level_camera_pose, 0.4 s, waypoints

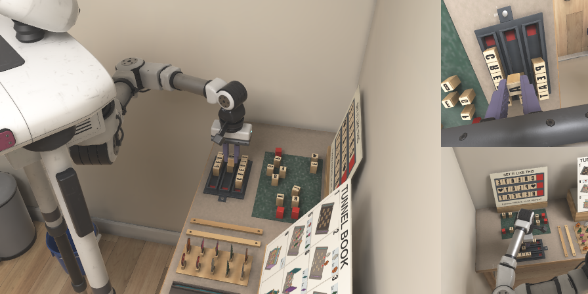R 29 884 996, 1 100 0, -98 0 22, 19. Base. Camera 966, 0 65 76, 100 0 0
R507721499501600500402500522019 B500500500

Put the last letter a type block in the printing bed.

R506722499500600500402500522013
